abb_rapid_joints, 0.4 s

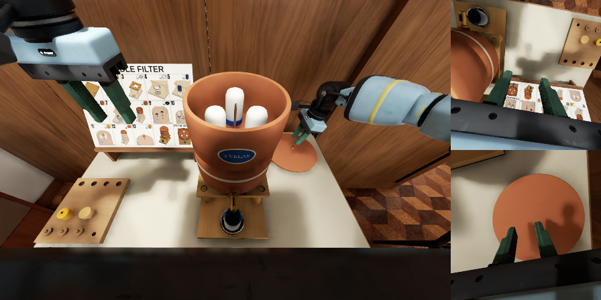R joints 117 39 -112 67 -68 68 -68, 610 -296 100, 0 19 -98, 100 0 0, 31. L joints 142 47 -86 114 118 -104 -113, 395 201 387, 0 0 -100, 8 100 0, 46. Torso joints 432. Base. Head 0 51. Camera 177 0 556, 63 0 -78, 0 -100 0
T_ROB_R: MoveAbsJ [117.4,38.9,-112.4,67.0,-68.2,68.2,-67.8], vmax, fine, tool0;
T_ROB_R: g_MoveTo 30.5;
T_ROB_L: MoveAbsJ [142.1,46.5,-85.7,113.7,118.4,-103.8,-113.3], vmax, fine, tool0;
T_ROB_L: g_MoveTo 46.1;
Set_torso [431.5];
Set_base [0.0,0.0,0.0];
Set_head [0.1,50.9];

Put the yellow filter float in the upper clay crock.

T_ROB_R: MoveAbsJ [114.6,32.4,-117.1,60.4,-75.9,67.2,-65.1], vmax, fine, tool0;
T_ROB_L: MoveAbsJ [136.5,62.3,-88.2,123.9,111.3,-101.6,-113.3], vmax, fine, tool0;
